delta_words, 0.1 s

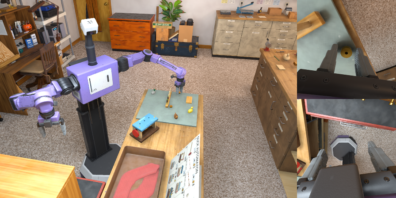R -504 796 867, 0 100 0, -99 0 -15, 94. L 278 1100 1750, 0 100 0, 77 0 64, 40. Base. Camera 1130, 0 56 83, 100 1 0

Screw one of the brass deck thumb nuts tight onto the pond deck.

R right 0 L down 3 tipaway 0 B500500500
